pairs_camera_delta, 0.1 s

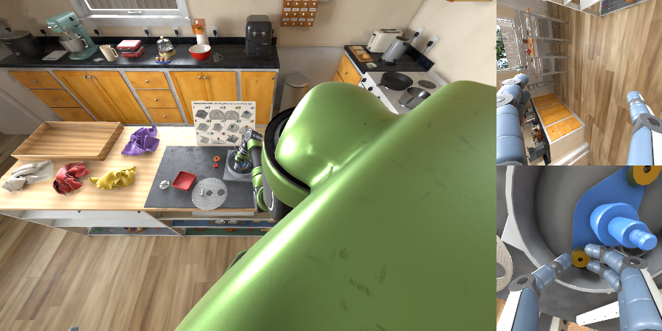R -33 15 1017, 0 56 83, 83 -47 32, 16, tips 0 -17 145, 12 16 146, -12 16 146. L -545 516 442, -82 25 52, 56 51 65, 126, tips 0 75 145, 12 -74 147, -12 -74 147. Base. Head -54 56. Camera 922, 0 -56 -83

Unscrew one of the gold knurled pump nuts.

R: position x=+0 y=+0 z=+0 rotation rx=-0.1 ry=+0.3 rz=+0.4 grip=-15 thumb thumb_x=+0 thumb_y=+3 thumb_z=-1 index index_x=+0 index_y=-2 index_z=-1 middle middle_x=+0 middle_y=-2 middle_z=-1 | L: position x=+0 y=+0 z=+0 | base forward=+0 left=+0 turn_left=+0.0
